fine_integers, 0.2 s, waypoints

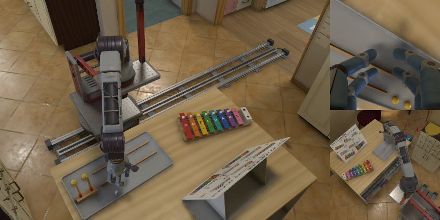R 909 -326 79, 1 0 -100, 55 -83 0, 25, tips 18 -20 147, 18 21 147, -18 20 146, -18 -21 146. Base. Camera 1509 -539 1204, -54 39 -75, 56 83 2
90937,-32571,7862,-30068,-9049,-129,2495,1834,-2029,14655,1842,2066,14654,-1842,2026,14645,-1842,-2052,14643,0,0,0

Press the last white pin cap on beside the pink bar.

91165,-36846,6262,-30332,-8127,-130,2528,1834,-2052,14662,1842,2033,14644,-1842,1942,14626,-1842,-2005,14650,-4,-57,0
